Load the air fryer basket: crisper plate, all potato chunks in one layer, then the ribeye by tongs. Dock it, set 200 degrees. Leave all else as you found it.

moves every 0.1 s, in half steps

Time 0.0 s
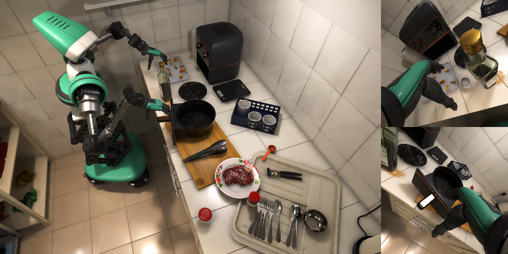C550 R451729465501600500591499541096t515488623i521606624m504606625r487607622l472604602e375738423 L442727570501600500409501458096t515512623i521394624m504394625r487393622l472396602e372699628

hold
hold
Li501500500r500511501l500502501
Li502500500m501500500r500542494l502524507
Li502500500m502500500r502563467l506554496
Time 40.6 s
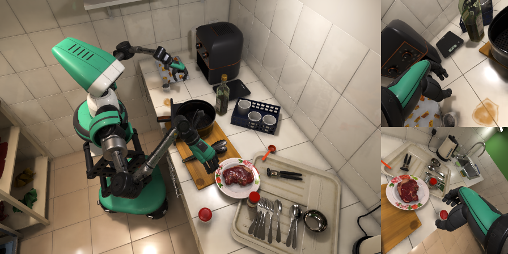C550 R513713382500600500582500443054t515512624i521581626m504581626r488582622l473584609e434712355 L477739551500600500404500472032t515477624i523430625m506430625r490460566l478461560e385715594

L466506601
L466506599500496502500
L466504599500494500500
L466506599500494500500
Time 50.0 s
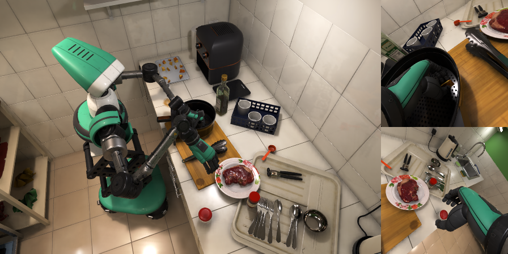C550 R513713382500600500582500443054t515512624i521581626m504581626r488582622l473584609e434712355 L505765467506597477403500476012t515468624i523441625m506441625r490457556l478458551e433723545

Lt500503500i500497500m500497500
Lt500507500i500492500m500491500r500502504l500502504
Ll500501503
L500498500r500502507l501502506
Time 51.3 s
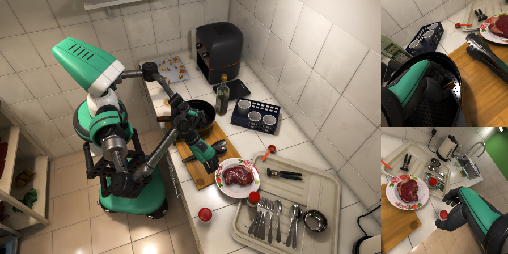C550 R513713382500600500582500443054t515512624i521581626m504581626r488582622l473584609e434712355 L505760467506597477403500476029t515475624i524431625m506431625r490460566l479460559e433721545

L497404508500498500500e502452500
L488404525502494502500e497448512
L476424550502488502500
L464460577502480504500
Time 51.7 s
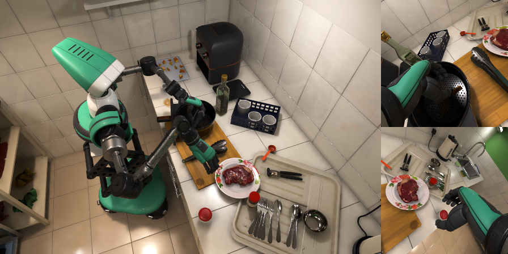C550 R513713381500600500582500443054t515512624i521581626m504581626r488582622l473584609e434712355 L503741470506597477404500473029t515475624i524431625m506431625r490460566l478461560e432711548

L457486596504476504500
L454500600504474506500e467496569
L454506600504474506500
L454508600504474506500
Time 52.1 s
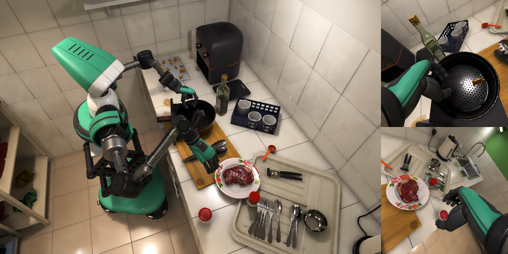C550 R513713382500600500582500443054t515512624i521581626m504581626r488582622l473584609e434712355 L493738492508598481411498454029t515475624i524431625m506431625r490460566l478461560e425711562

L454508600504474506500
L454506602504474506500
L454506602505474508500e450500556
L452508600505474508500e444498557
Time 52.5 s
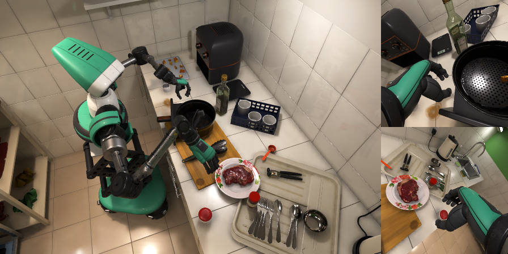C550 R513713382500600500582500443054t515512624i521581626m504581626r488582622l473584609e434712355 L483739514508599485421497438029t515475624i524431625m506431625r490460566l478461560e415712575

L452508600506474506500e442500553
L454508600506474506500e436488551
L454506600504474506500e432482548
L454506600504474506500e429488544
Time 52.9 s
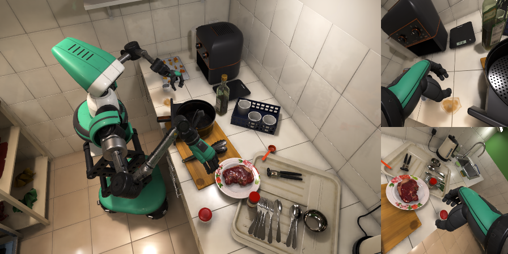C550 R513713382500600500582500443054t515512624i521581626m504581626r488582622l473584609e434712355 L474740532507599489432497426029t515475624i524431625m506431625r490460566l478461560e402710586

L452506600504474506500e427500540
L454504600504474506500e428502534
L454506600504476506500e432504526
L456506598504476506500e430506524
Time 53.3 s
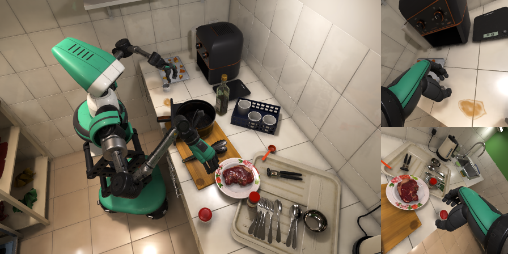C550 R513713382500600500582500443054t515512624i521581626m504581626r488582622l473584609e434712355 L463742556505600493450497414029t515475624i524431625m506431625r490460566l478461560e386711594

L456504598504474506500e431504520
L454504598504474506500e431504516
L454506598504474506500e435504511
L454504598506474504500
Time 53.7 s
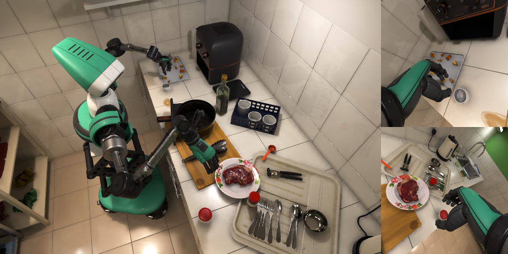C550 R513713382500600500582500443054t515512624i521581626m504581626r488582622l473584609e434712355 L453743577503600496467497406029t515475624i524431625m506431625r490460566l478461560e371711597

L456512598504474504500
L457518596504476504500
L464538579504480504500
L476564550504486504500
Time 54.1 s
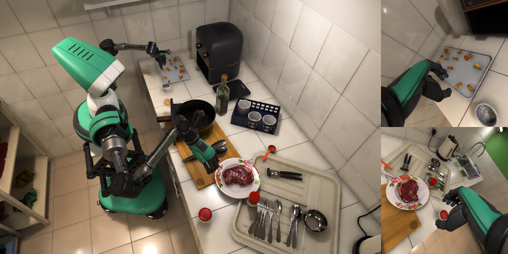C550 R513713382500600500582500443054t515512624i521581626m504581626r488582622l473584609e434712355 L445746595501600499482499402029t515475624i524431625m506431625r490460566l478461560e359713598

L488572525
L495560508
L498536500
L500516498
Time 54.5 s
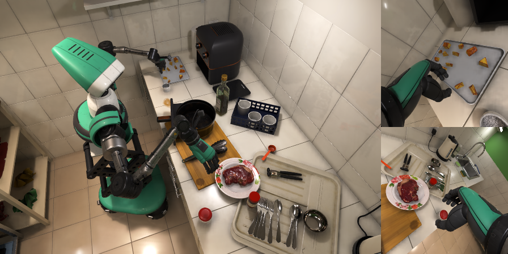C550 R513713382500600500582500443054t515512624i521581626m504581626r488582622l473584609e434712355 L442760600500600500486500401029t515475624i524431625m506431625r490460566l478461560e356716597

hold
L500500500
hold
L504508500t500501500i500499500m500499500
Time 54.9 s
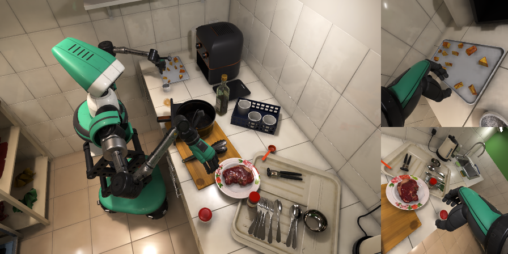C550 R513713382500600500582500443054t515512624i521581626m504581626r488582622l473584609e434712355 L442761600500600500486500401030t515475624i524431625m506431625r490460566l478461560e356716597

L514526495
L517544493
L514554495
L510552497
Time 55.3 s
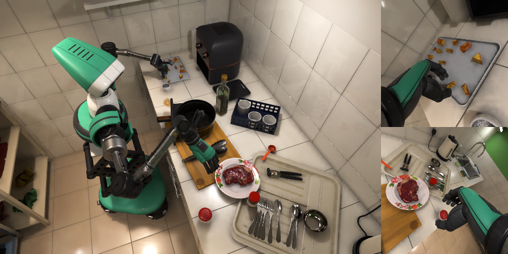C550 R513713382500600500582500443054t515512624i521581626m504581626r488582622l473584609e434712355 L445770599499600500486500401031t515476624i524430625m506430625r490460566l478461560e360718598

L506540500e510504499
L504524502e508500499
Le502498500
hold
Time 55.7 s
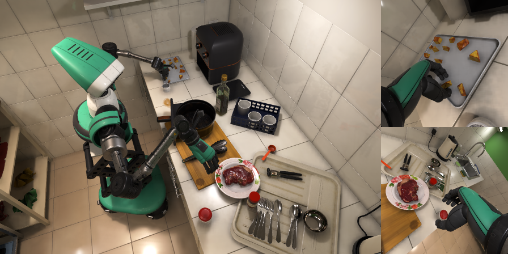C550 R513713381500600500582500443054t515512624i521581626m504581626r488582622l473584609e434712355 L446774599500600501486501401031t515476624i524430625m506430625r490460566l478461560e361719598

hold
hold
Lt501496500i500504500m500505500
hold
Li500504500m500505500
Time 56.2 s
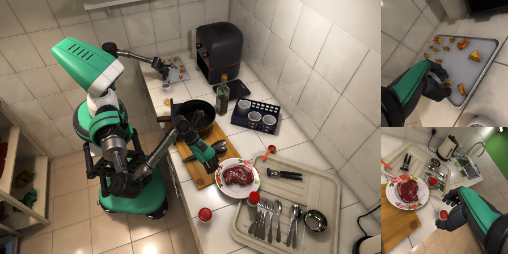C550 R513713381500600500582500443054t515512624i521581626m504581626r488582622l473584609e434711355 L446774599500600501486501401026t515474624i524433625m506434625r490460566l478461560e361719597

Lt500496500i500504500m500505500
Li500504500m500505500
Lt500496500i500505500m500505500
Lt500495500i500505500m500505500
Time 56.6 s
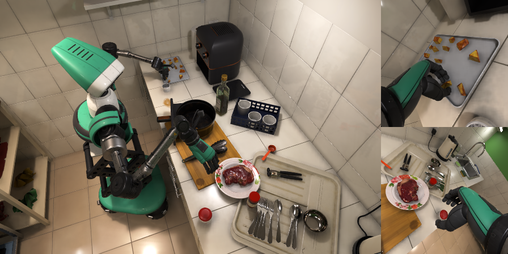C550 R513713381500600500582500443054t515512624i521581626m504581626r488582622l473584609e434711355 L446774599500600500486500401018t515472624i524438625m506440625r490460566l478461560e361719597

L500502502500498500500i500505500m500505500
Lt500495500i500505500m500505500
Lt500494500i500505500m500505500
Lt501494500i500505500m500503500
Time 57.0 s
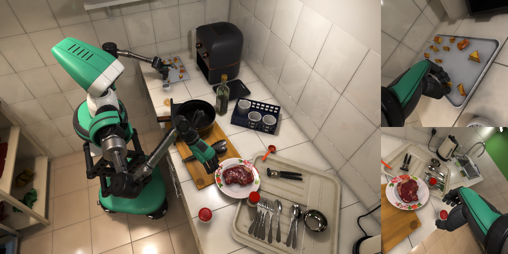C550 R513713381500600500582500443054t515512624i521581626m504581626r488582622l473584609e434711355 L446774599500600500487500401010t514469625i524444626m506445626r490460566l478461560e361719598

Lt501499499i500505500m500500499
Lt501495499i500502500m500502499
Lt501490498i499502499m500505498r500500499l501500499
Lt501485497i499503498m500506498r500500497l501500497
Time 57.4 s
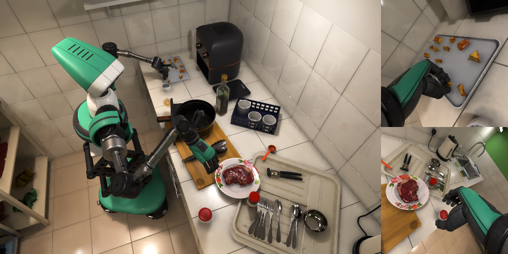C550 R513713381500600500582500443054t515512624i521581626m504581626r488582622l473584609e434711355 L446774599500600500487500401008t515469625i524446626m506446626r490460565l479461559e361719598

Lt501484495i499505497m500506497
Li499505498r500500497l501500497
Lm499507497r500500497l501499497
Lt501486496r500500497
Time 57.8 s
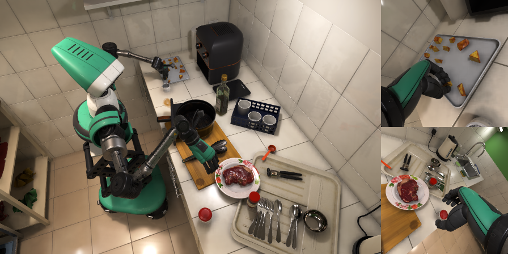C550 R513713381500600500582500443054t515512624i521581626m504581626r488582622l473584609e434711355 L446774599500600501487500401007t515468625i524446625m507446626r490460561l479460555e361719598

hold
Lr500500497l500500498
hold
hold
Lr500499498l500499499
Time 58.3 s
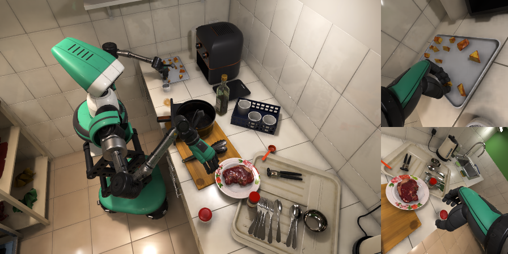C550 R513713381500600500582500443054t515512624i521581626m504581626r488582622l473584609e434711355 L446774599500600501487501401007t515468625i524446625m506446626r491460558l479460553e361719598

L498492500
L498472500
L500450500r499499499l500499499
L500434500
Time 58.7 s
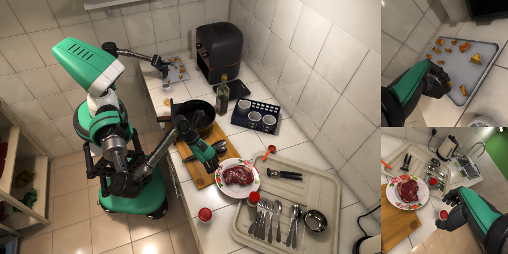C550 R513713382500600500582500443054t515512624i521581626m504581626r488582622l473584609e434711355 L446770599500600500487500401007t515467625i524445625m506446626r491459557l479459552e361718598

L500434500
L500444500r500498499
L500464500
hold
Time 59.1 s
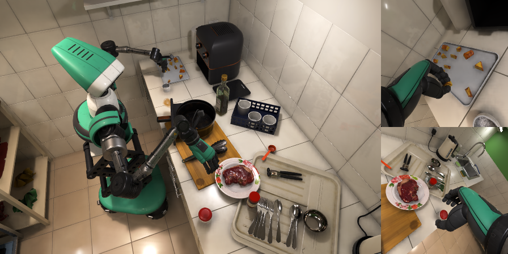C550 R513713382500600500582500443054t515512624i521581626m504581626r488582622l473584609e434711355 L446757599500600500487500401007t515467625i524445625m506446626r490457556l478458551e361715598

hold
hold
L500476500
L502450498500502500500
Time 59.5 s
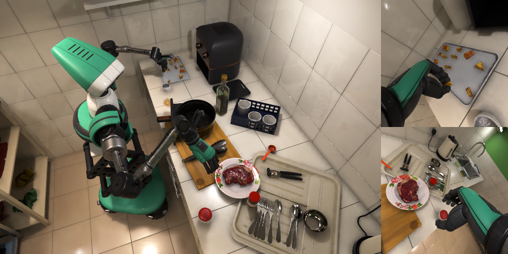C550 R513713382500600500582500443054t515512624i521581626m504581626r488582622l473584609e434711355 L446755599500600500487500401007t515467625i524445625m506446626r490457556l478458551e361715598

L511430483498504500500
L519426462498506500500e536478499
L533444433498510498500e556480496
L545470412496512498500e570488492
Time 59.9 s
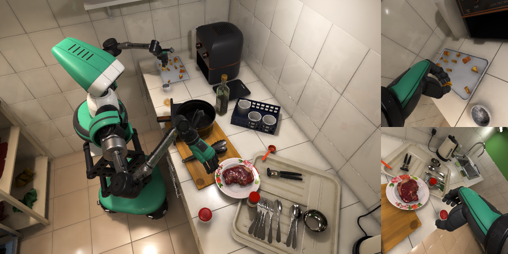C550 R513713382500600500582500443054t515512624i521581626m504581626r488582622l473584609e434712355 L450742591501600499482499402007t515467625i524445625m506446626r490457556l478458551e368712597

L550488402494514498500e575488488
L550494402494514498500e571474484
L550496402494514498500e570462478
L550494402494514498500e568450472
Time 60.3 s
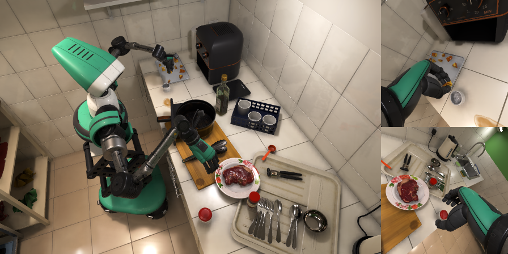C550 R513713382500600500582500443054t515512624i521581626m504581626r488582622l473584609e434712355 L461740570501600495473496404007t515467625i524445625m506446626r490457556l478458551e384707594

L550494402494516498500e566444467
L550494402494516498500e567458463
L550496402494514498500e569466454
L550496402494514498500e566468451
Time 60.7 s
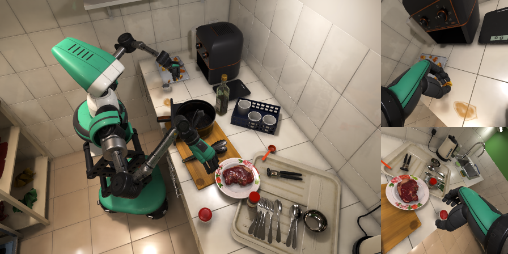C550 R513713382500600500582500443054t515512624i521581626m504581626r488582622l473584609e434712355 L472739549501600491462492408007t515467625i524445625m506446626r490457556l478458551e398697586

L550494402494516496500e564474447
L550496400494516496500e566486443
L550494402494514496500e561490441
L550496402494514498500
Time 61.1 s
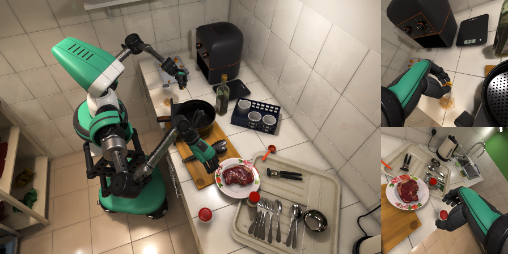C550 R513713382501600500582500443054t515512624i521581626m504581626r488582622l473584609e434711355 L484738528501599487452489413007t515467625i524445625m506446626r490457556l478458551e412693574

L548496402494516498500
L550496400494516496500
L552496402494514496500e546498424
L550496402494514496500
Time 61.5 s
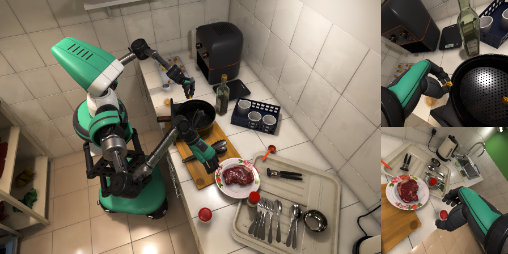C550 R513713382500600500582500443054t515512624i521581626m504581626r488582622l473584609e434711355 L494737507500599483443486419007t515467625i524445625m506446626r490457556l478458551e424693558

L550494402494514496500
L550492402494516496500
L550496402494516496500
L550500402494514496500t500487496m499508496e522506404
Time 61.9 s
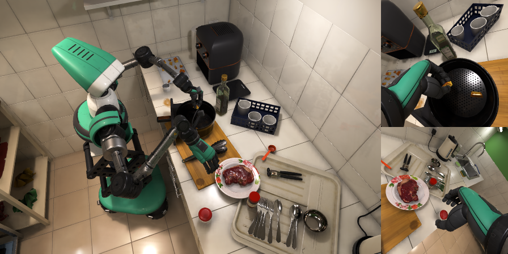C550 R513713382500600500582500443054t515512624i521581626m504581626r488582622l473584609e434712355 L504736488499598480435484425007t515467625i524445625m506446626r490457556l478458551e431694540

L549516410494512496500
L542534420496512496500
L526562450
L512582479498504496500
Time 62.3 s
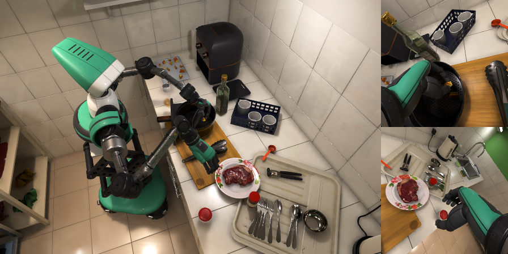C550 R513713381500600500582500443054t515512624i521581626m504581626r488582622l473584609e434712355 L514743469498597477428483432006t514467625i524445625m506446626r490457556l478458551e434699522

L506590498
L502586502
L500570502
L498552500e504540504
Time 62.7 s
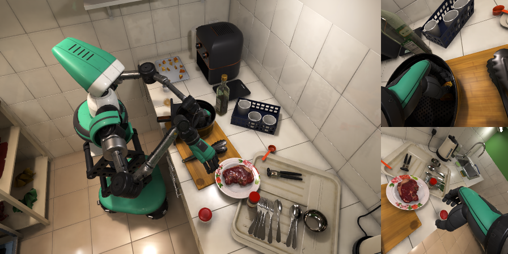C550 R513713382500600500582500443054t515512624i521581626m504581626r488582622l473584609e434712355 L514759468499597476428483433006t514467625i524445625m506446626r490457556l478458551e436708524

L498526500e502530504
hold
L500500500
hold
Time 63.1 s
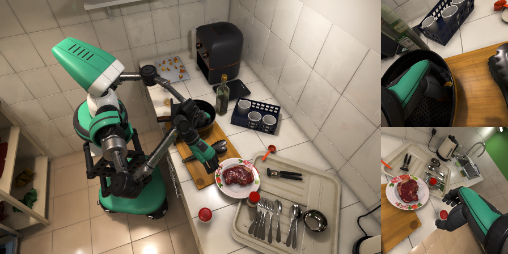C550 R513713382500600500582500443054t515512624i521581626m504581626r488582622l473584609e434712355 L514765468499597476428483433006t514467625i524445625m506446626r490457556l478458551e436712524

Lt500491497i499504498m500506497
Lt500497499i500501499m500502499
Lt500501500i500499500m500499500
L500498502i500498500m500498500
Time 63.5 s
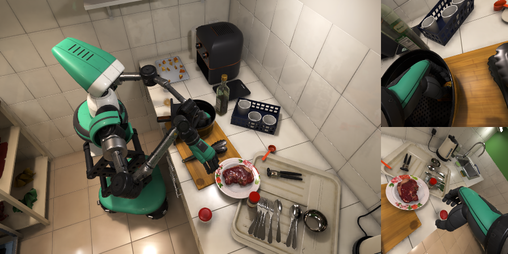C550 R513713382500600500582500443054t515512624i521581626m504581626r488582622l473584609e434712355 L514765468499597476428483433009t514469625i524445625m506445626r490457556l478458551e436712524

Lt500501500i500498500m500498500
Lt500502500i500497500m500498500
Lt500505500i500493501m500493500r500501501l500501501
Lt500509499i500488500m500487499r500501502l501502503
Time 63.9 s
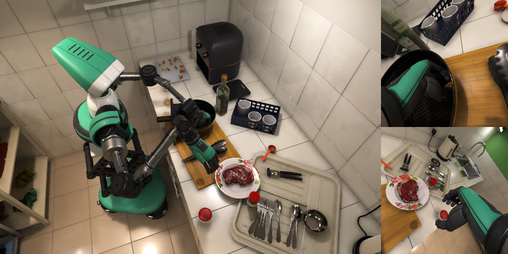C550 R513713382500600500582500443054t515512624i521581626m504581626r488582622l473584609e434712355 L514765468499597476428483433018t514472625i524439626m506439626r490458556l478459552e436712524

Lt501506499i500490500r500502506l500502505
Lt501502500r500501504l500501503
Ll500500502
Lr500502503l501500502
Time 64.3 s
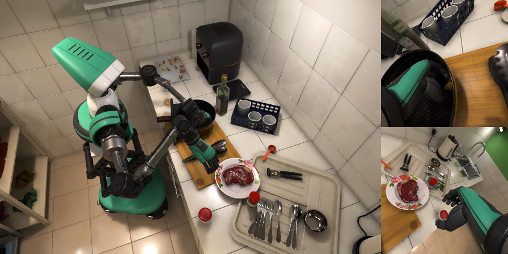C550 R513713382500600500582500443054t515512624i521581626m504581626r488582622l473584609e434712355 L514765468499597476428483433031t515476624i524431625m506430625r490459561l478461555e436712524

hold
Lr500501503l500500502
Ll500500502
hold
L500494500r500499501
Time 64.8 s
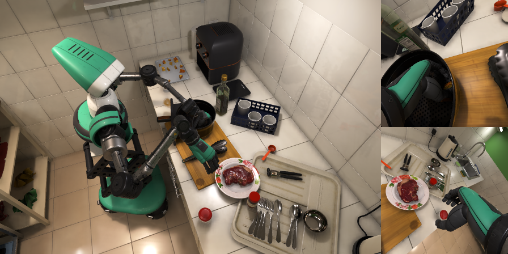C550 R513713382500600500582500443054t515512624i521581626m504581626r488582622l473584609e434712355 L514764468499597476428483433030t515476625i524431625m506430625r490461565l478461559e436712524

L500476500r500499501l500500501
L500452500r500499501
L498428500
L498410500500498500500
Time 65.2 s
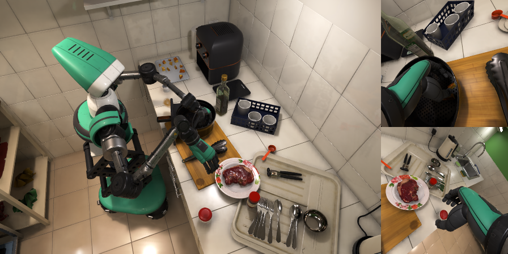C550 R513713382500600500582500443054t515512624i521581626m504581626r488582622l473584609e434712355 L514753468500597476428483433030t515476625i524431625m506430625r490460566l478461559e436708524

L493404513500492502500
L484410529502486502500e493446509
L474440550502476504500e490450531
L467474565502468504500e492462545
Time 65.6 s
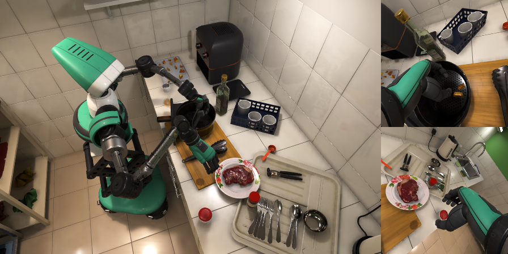C550 R513713381500600500582500443054t515512624i521581626m504581626r488582622l473584609e434712355 L511738474501597477435483426030t515476625i524431625m506430625r490460566l478461560e434698526

L464498573502464506500
L462504573504464506500
L462504573504462506500
L462504573504462506500e488486547
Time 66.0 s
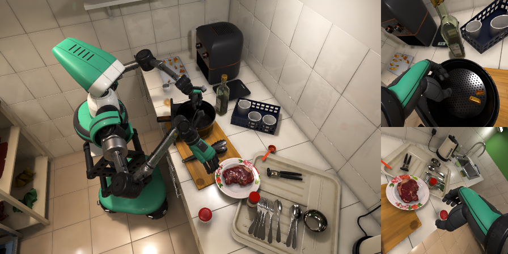C550 R513713382500600500582500443054t515512624i521581626m504581626r488582622l473584609e434712355 L503738491505598479461483409030t515476625i524431625m506430625r490460566l478461560e432696538

L462506571502464506500e479470544
L462506571502464506500e477462540
L462506573505462508500e477468536
L462504573505462508500e477474536
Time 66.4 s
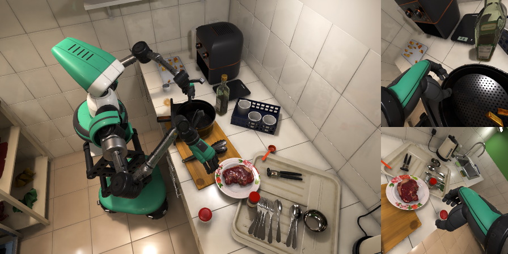C550 R513713382500600500582500443054t515512624i521581626m504581626r488582622l473584609e434712355 L494739506506598483487484402030t515476625i524431625m506430625r490460566l478461560e428689547

L462506573502462506500e475476538
L462506573502462506500e473472534
L462506573504462506500e475482534
L462504573504464506500e474482532
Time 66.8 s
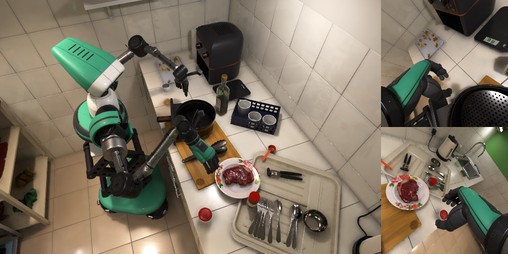C550 R513713382500600500582500443054t515512624i521581626m504581626r488582622l473584609e434712355 L487739519507599486511485402030t515476625i524431625m506430625r490460566l478461560e422684555

L462504571502464506500e472474526
L464502571502464506500e467464519
L462504571504462506500e467464515
L462504571504462506500e471476518
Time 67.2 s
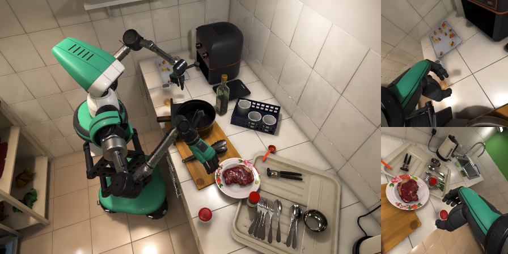C550 R513713382500600500582500443054t515512624i521581626m504581626r488582622l473584609e434712355 L479741534507599489537487408030t515476625i524431625m506430625r490460566l478461560e415678560

L464502573502462506500e472490528
L464504573502464506500e474500532
L464504571504464506500
L463504569504464506500
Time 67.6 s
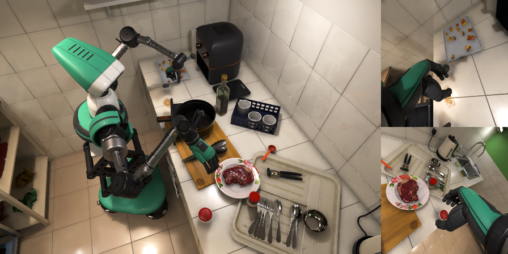C550 R513713382500600500582500443054t515512624i521581626m504581626r488582622l473584609e434712355 L470742552506600494564491424030t515476625i524431625m506430625r490460566l478461560e409677566

L464502571502464506500
L464504571502464506500
L464504571504464506500
L464504571504464506500e474506526
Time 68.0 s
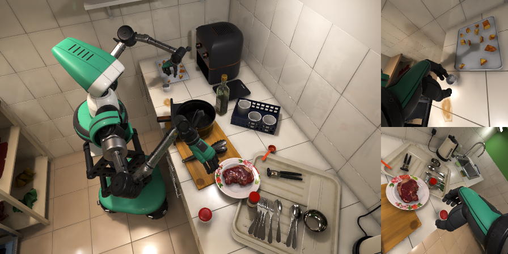C550 R513713382500600500582500443054t515512624i521581626m504581626r488582622l473584609e434712355 L462743567503600497582495443030t515476625i524431625m506430625r490460566l478461560e403679574

L463502569502462504500e472504524
L463504569502462504500
L464514571504464506500
L465528567504466506500e483510517
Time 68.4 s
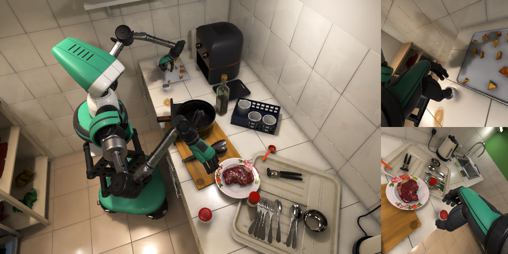C550 R513713382500600500582500443054t515512624i521581626m504581626r488582622l473584609e434712355 L454745582501600499594499467030t515476625i524431625m506430625r490460566l478461560e398681579

L476554548502476504500e496502504
L486572527502486502500e509500493
L493566511e515502491
L498548502e512506495
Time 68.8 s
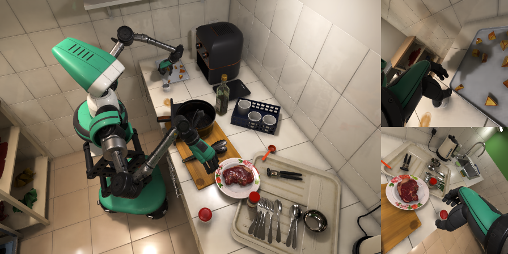C550 R513713382500600500582500443054t515512624i521581626m504581626r488582622l473584609e434712355 L451758587499600500597501476030t515476625i524431625m506430625r490460566l478461560e399682579

L500524500e506502498
hold
hold
hold
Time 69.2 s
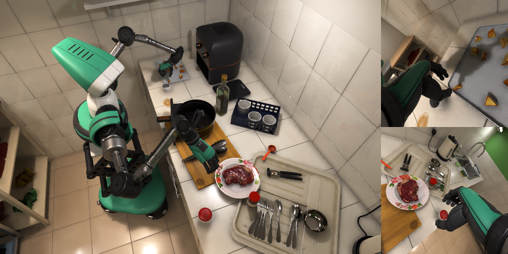C550 R513713382500600500582500443054t515512624i521581626m504581626r488582622l473584609e434712355 L451760587499600500597501476030t515476625i524431625m506430625r490460566l478461560e400682579

L504518506t500501500i500499500m500499500
L509538511
L507552513e513538511
L505554510
